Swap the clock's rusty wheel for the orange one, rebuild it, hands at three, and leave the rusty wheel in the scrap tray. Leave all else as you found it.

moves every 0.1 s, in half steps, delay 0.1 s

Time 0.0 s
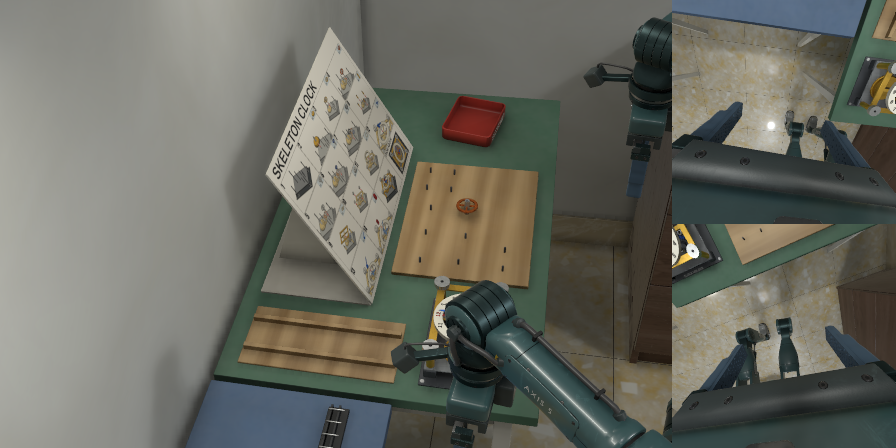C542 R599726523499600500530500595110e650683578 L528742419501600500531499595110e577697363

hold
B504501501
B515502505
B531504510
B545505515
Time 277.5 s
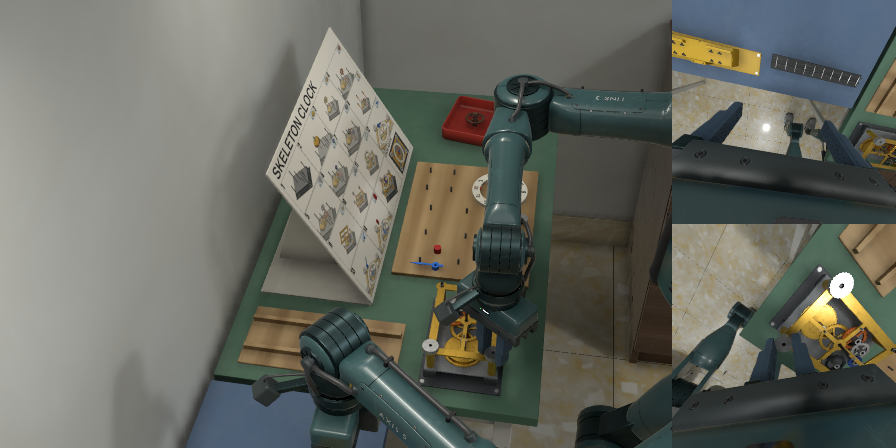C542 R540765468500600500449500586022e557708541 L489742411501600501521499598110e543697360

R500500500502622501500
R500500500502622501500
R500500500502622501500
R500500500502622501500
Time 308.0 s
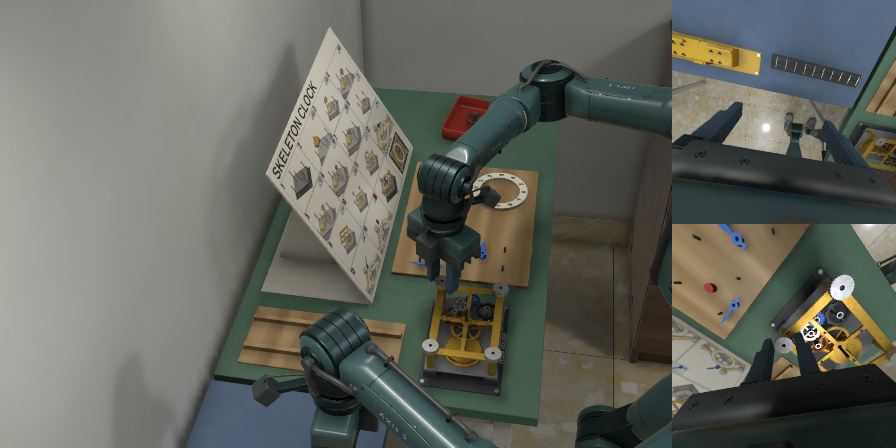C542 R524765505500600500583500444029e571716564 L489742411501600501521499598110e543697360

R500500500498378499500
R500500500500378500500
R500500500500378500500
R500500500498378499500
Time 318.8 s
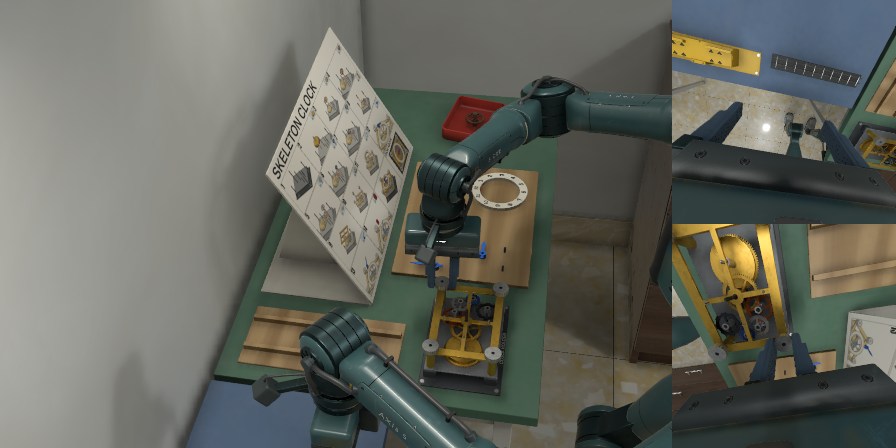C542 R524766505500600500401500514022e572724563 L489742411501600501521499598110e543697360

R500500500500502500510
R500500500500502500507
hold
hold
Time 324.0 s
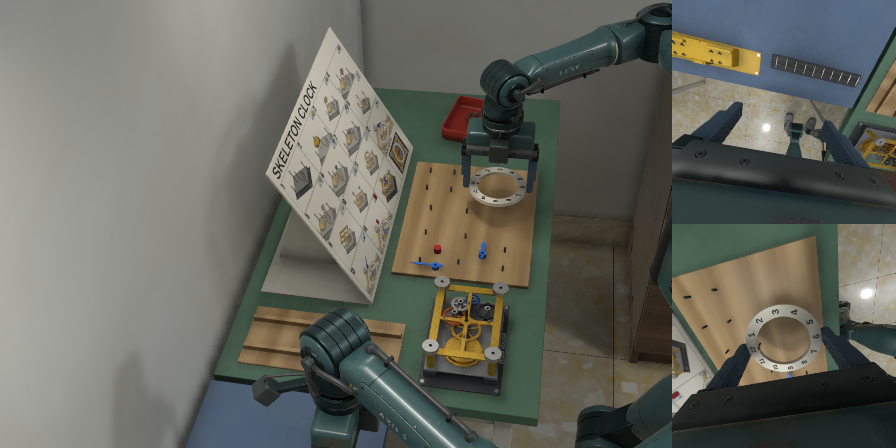C542 R552766561500600500598500480098e622711593 L489742411501600501521499598110e543697360

R469482395500498500500e417510481
R469482395
R471480395
R471480395
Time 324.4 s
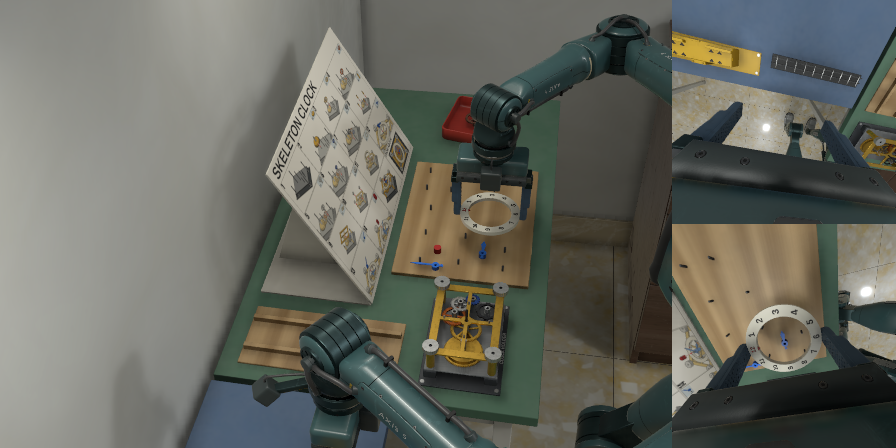C542 R546762539500600500598500481098e605713589 L489742411501600500521499598110e543697360

R469482395
R469482395
R470480394
R469480395
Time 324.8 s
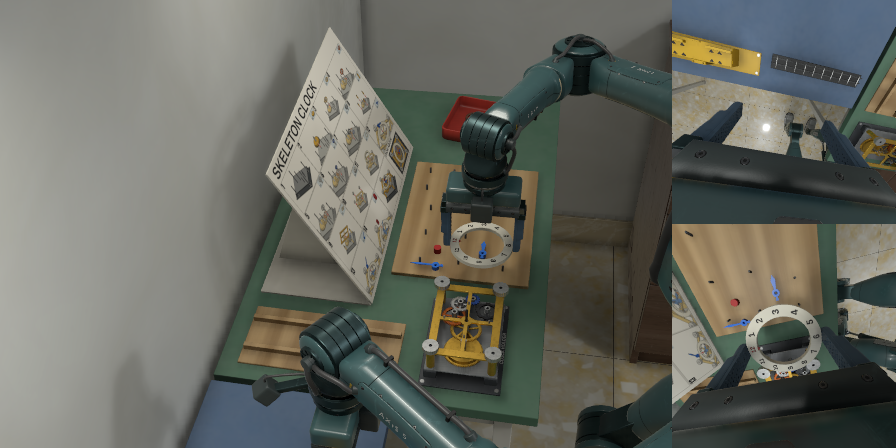C542 R540758516500600500598500481098e585715579 L489742411501600500521499598110e543696360

R470482397e422486425
R473486403e433466430
R476492414e446470436
R482516434
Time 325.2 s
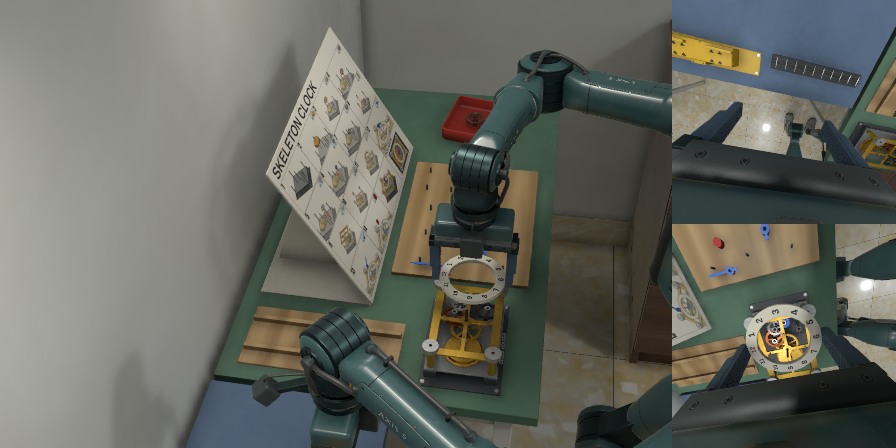C542 R534754494500600501598500481098e569711563 L489742411501600501521499598110e543696360

R486540454
R492546476
R498538492
R500522500
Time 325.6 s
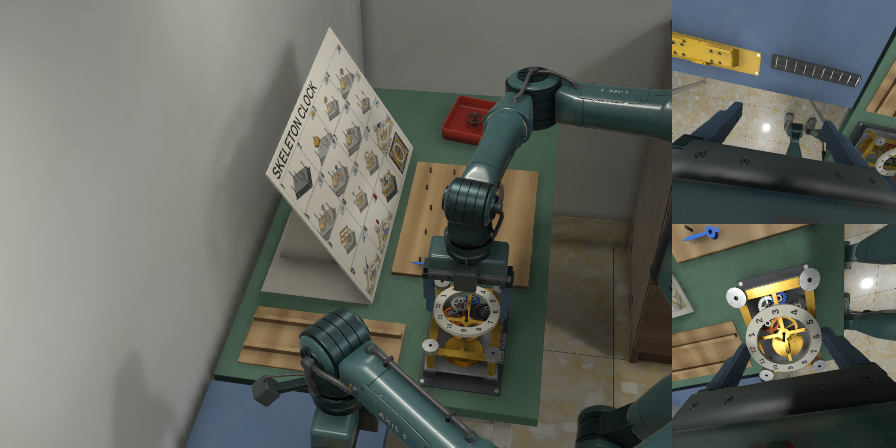C542 R532762486500600500598500481098e563713554 L489742411501600501521499598110e543696360

hold
hold
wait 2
R502500501
R502504501502500501500
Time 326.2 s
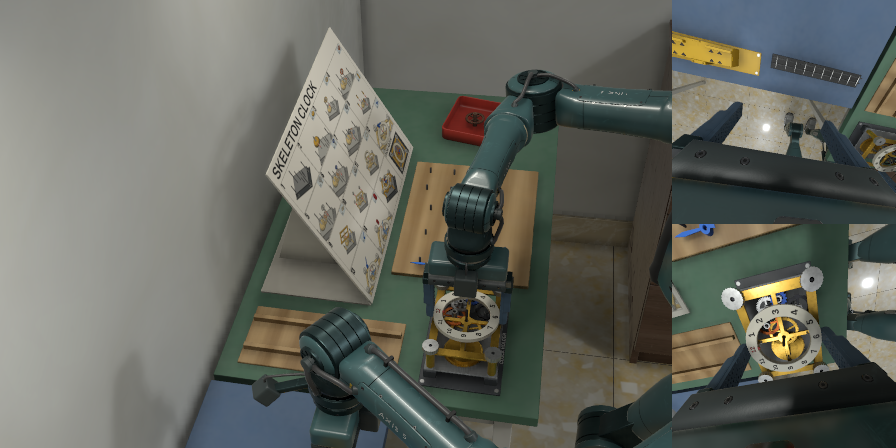C542 R532763486500600500598500481098e564715554 L489742411501600501521499598110e543696360

R501508503
R500510500
R500510500
hold
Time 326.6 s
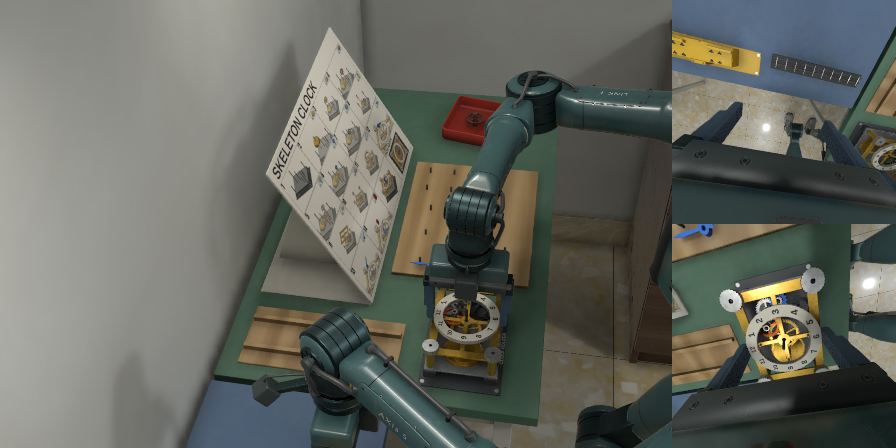C542 R532765486500600501598500481098e564715554 L489742411501600501521499598110e543696360

R500504500
hold
hold
R500500500500500500511
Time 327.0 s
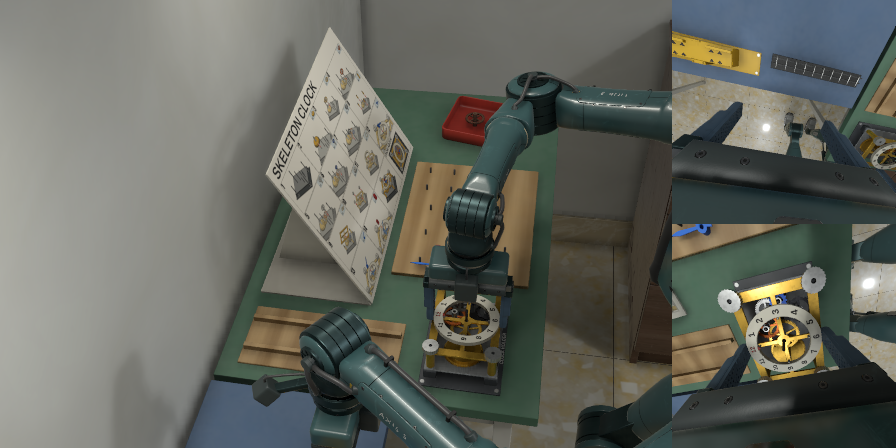C542 R532766486500600500598500481098e564716554 L489742411501600501521499598110e543696360

hold
hold
hold
R500496500
R500474500
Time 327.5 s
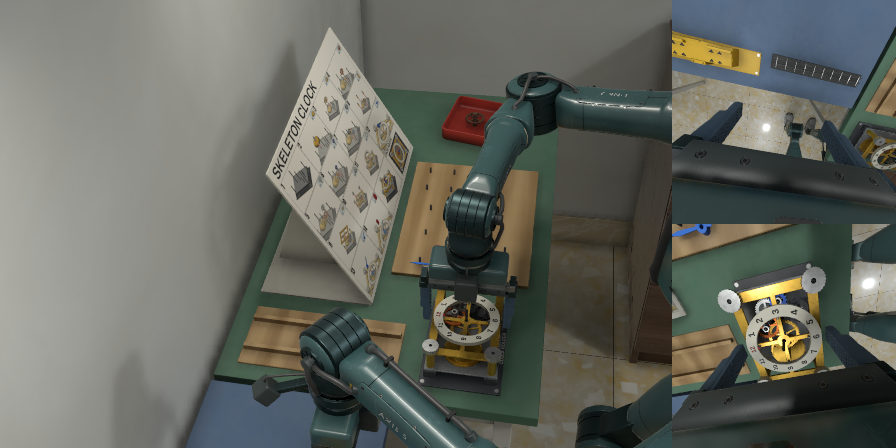C542 R532766486500600500598500481109e564716554 L489742411501600501521499598110e543696360

R501450503500500500460
R507446523500500500460
R513460548500500500460
R518484570500500500460
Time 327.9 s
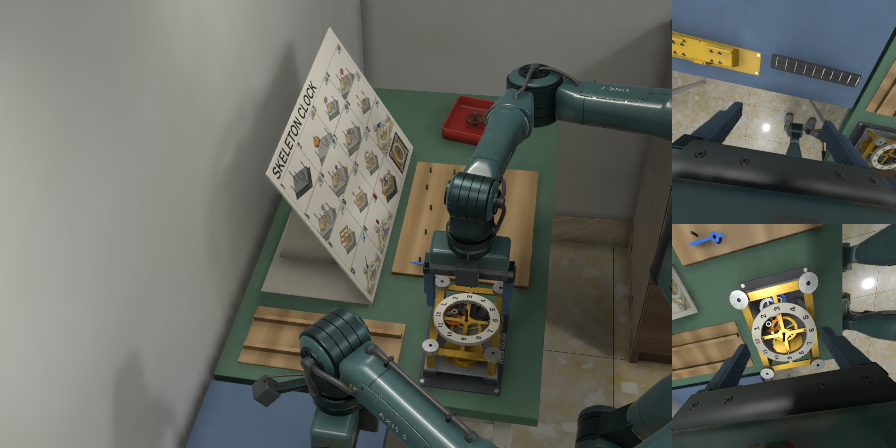C542 R533757489500600500598500481091e566711559 L489742411501600501521499598110e543696360

R521506584500500500460
R525520596500500500460
R527524604500500500460
R528528607501500498464
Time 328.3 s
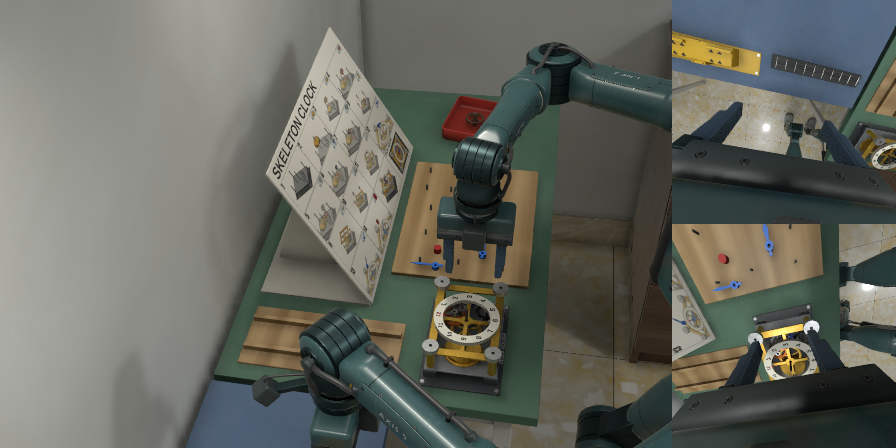C542 R537758508499600500598501481055e579712574 L489742411501600501521499598110e543696360

R526534601
R524550590
R520562574500500500500
R512558545
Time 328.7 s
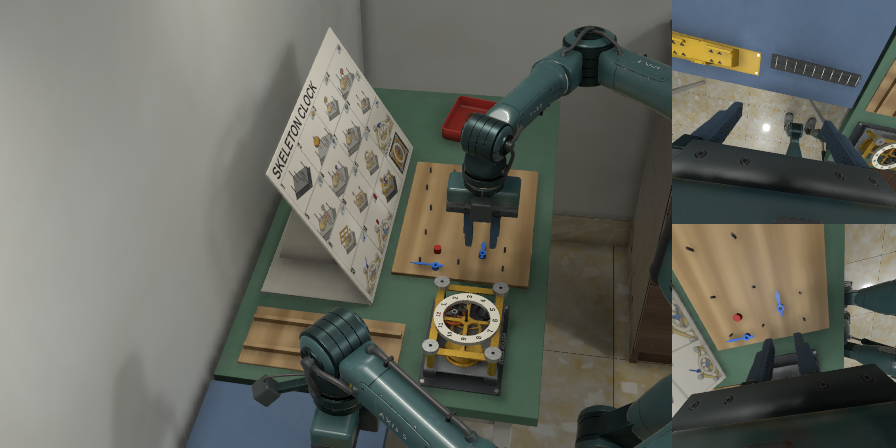C542 R542767529500600500598500481023e595715585 L489742411501600501521499598110e543696360

R504546519
R500526504
R500508500
hold
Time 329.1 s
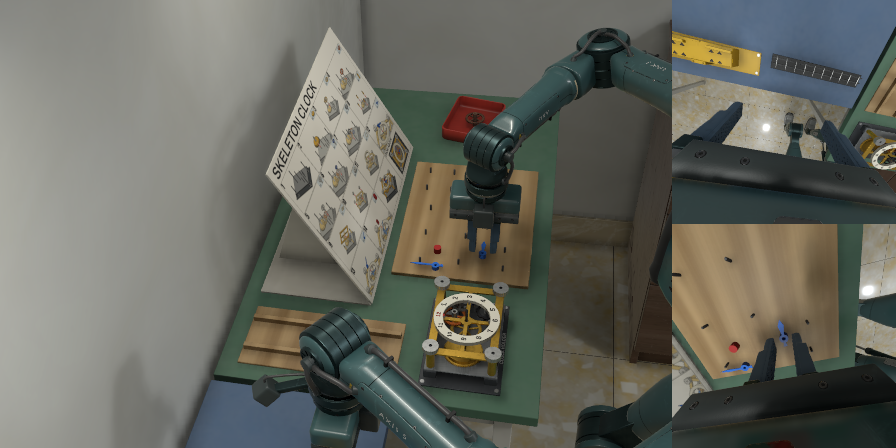C542 R543775533500600500598500481023e598717585 L489742411501600501521499598110e543696360

hold
R500508500
R501516498
R501518498
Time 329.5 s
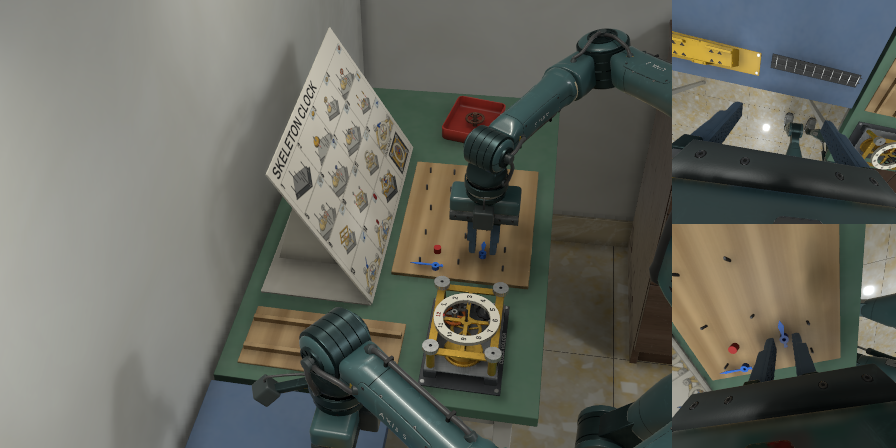C542 R543776533500600500598500481023e598717585 L489742411501600501521499598110e543696360

R500512500
R500506500
hold
hold
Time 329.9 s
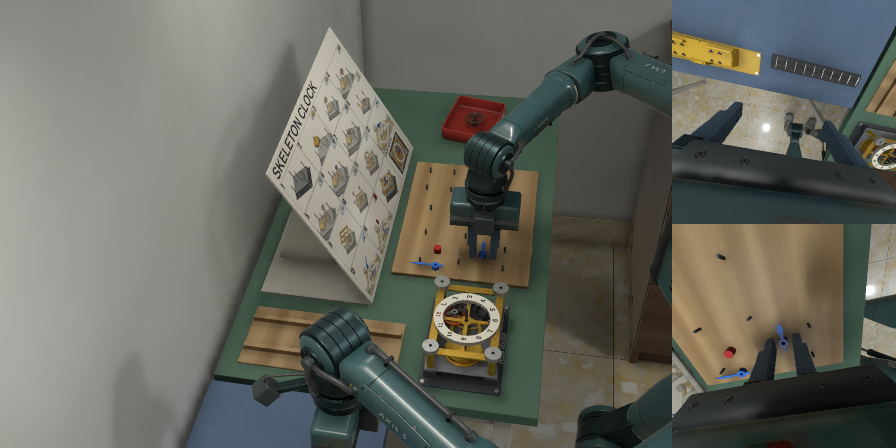C542 R544778533500600500598500481023e598718585 L489742411501600501521499598110e543696360

R500500500500500500477
hold
hold
hold
hold
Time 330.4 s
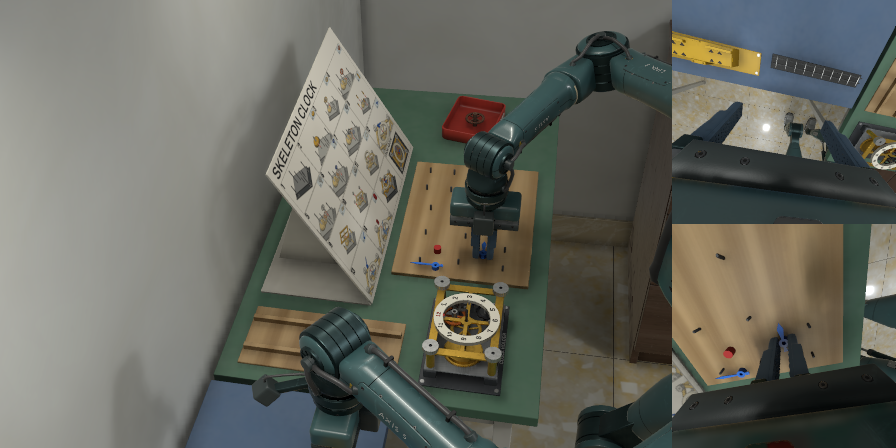C542 R544778533500600500598500481012e598718585 L489742411501600501521499598110e543696360

hold
R500478500
R499454494
R492438471
R486434444
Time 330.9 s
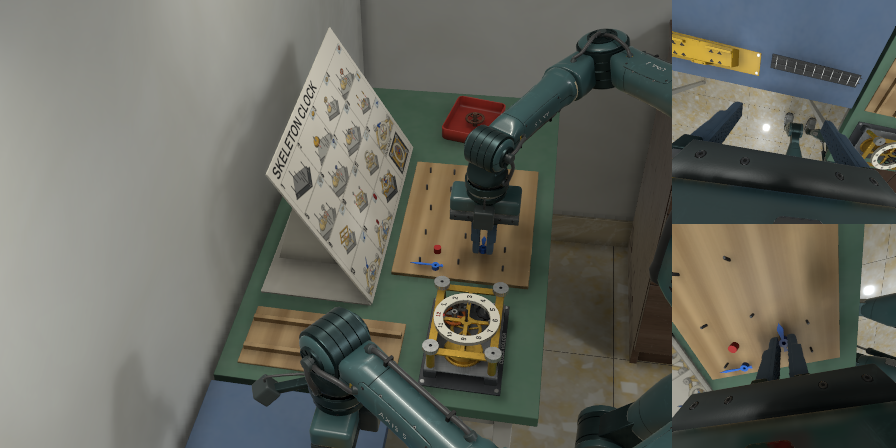C542 R543774533500600500598500481011e597716585 L489742411501600501521499598110e543696360

R479442421e429480463
R476456407
R474464399
R474466399
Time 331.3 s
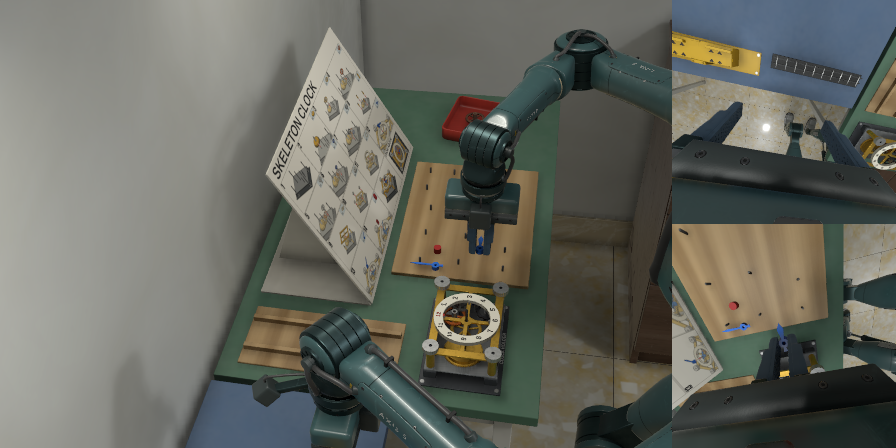C542 R540762517500600501598500481011e584713578 L489742411501600500521499598110e543697360

R473466403
R475470409
R476486417
R482504430
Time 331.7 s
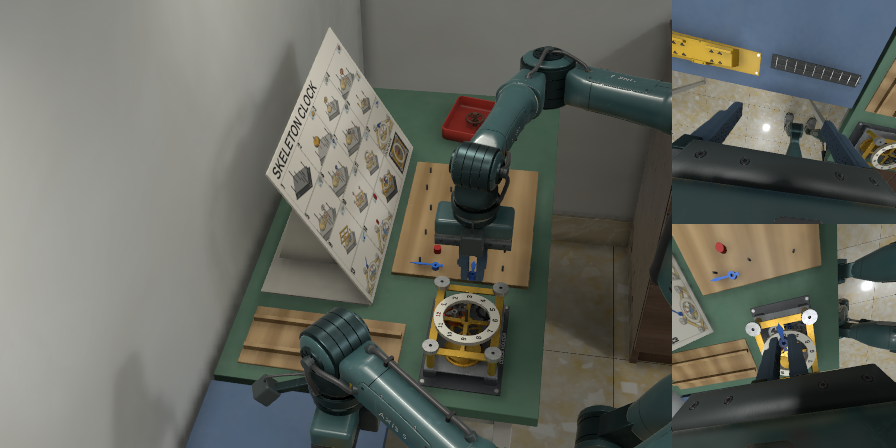C542 R535755496500600501598500481011e568710562 L489742411501600501521499598110e543697360

R489520458
R496528483
R499522497
hold
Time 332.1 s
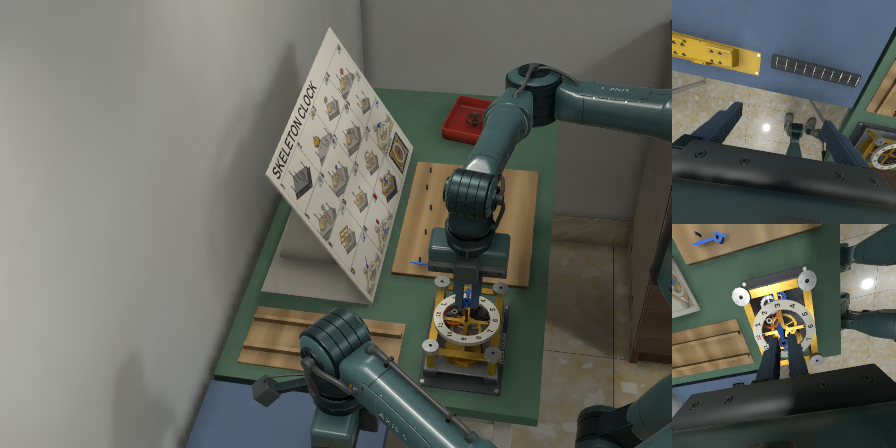C542 R532758486500600501598500481011e563712554 L489742411501600501521499598110e543697360

hold
hold
R500500500500502500500
R500502500500504500500
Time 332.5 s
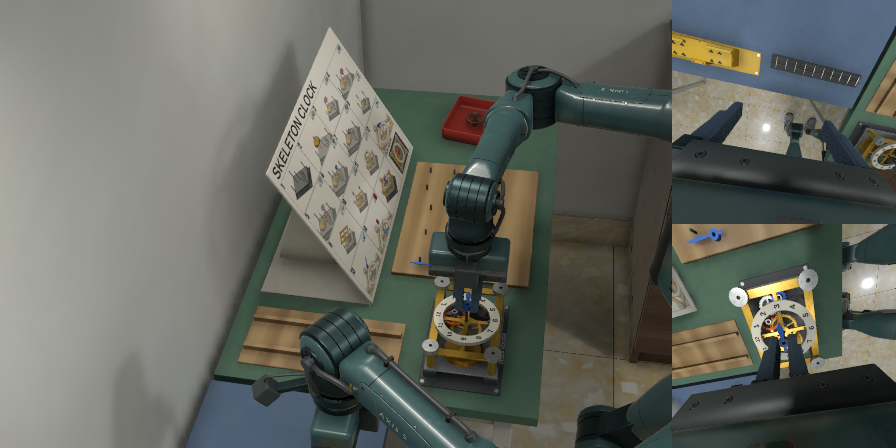C542 R532759486500600500598500481011e563712554 L489742411501600501521499598110e543697360

R500504500
R500508500
R500510500
R500510500
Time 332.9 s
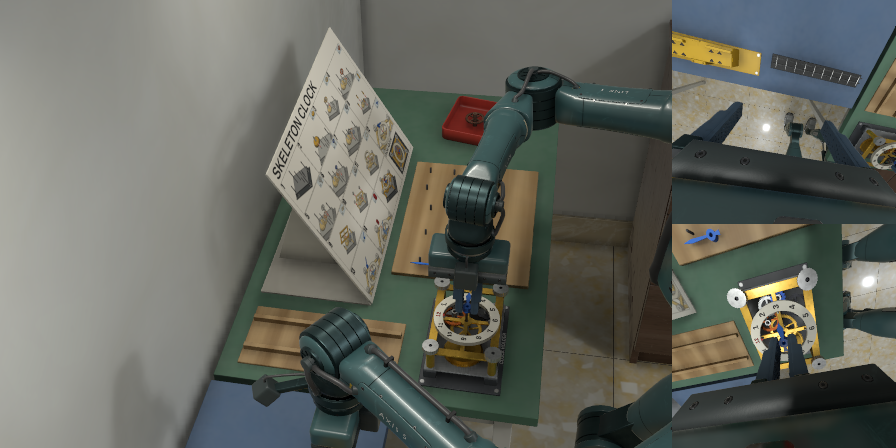C542 R532760486500600500598500479011e563713554 L489742411501600501521499598110e543697360

R500510500
R500512500
R500512500
R500510500
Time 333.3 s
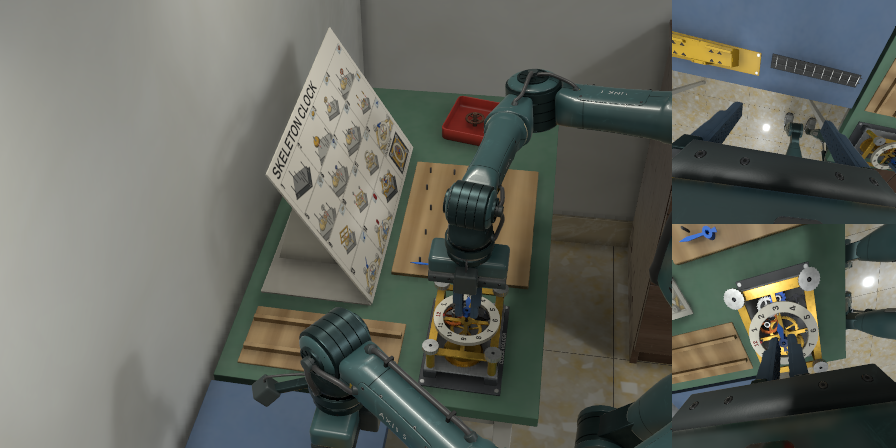C542 R532762486500600500598500479011e564714554 L489742411501600501521499598110e543697360

R500510500
R500512500
R500512500
R500510500
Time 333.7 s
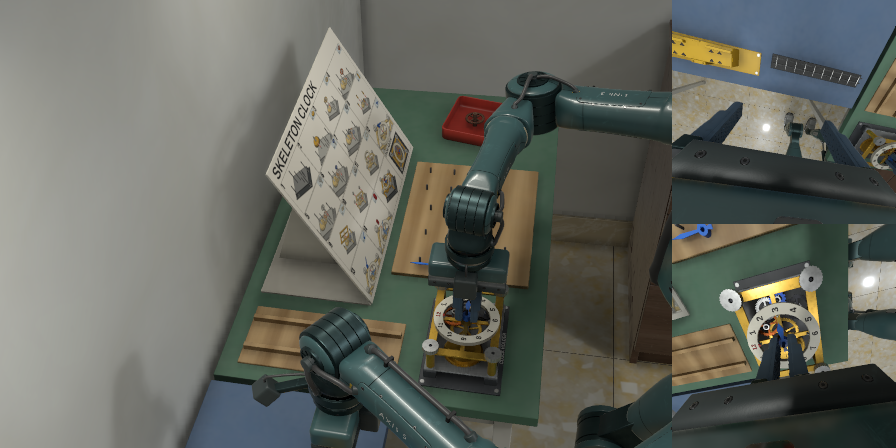C542 R532765486500600500598500479011e564716554 L489742411501600501521499598110e543697360

R500508500
hold
hold
R500502500500500500511
hold
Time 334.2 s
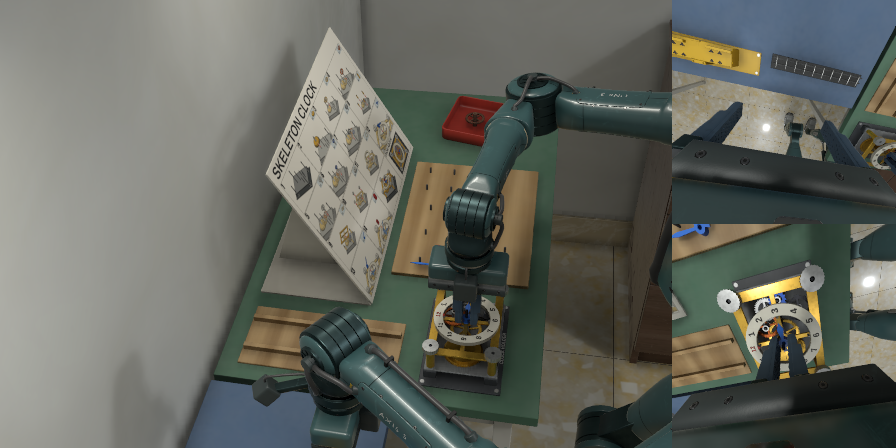C542 R532766486500600500598500479011e564716554 L489742411501600501521499598110e543697360

hold
hold
R500486500
R500464500
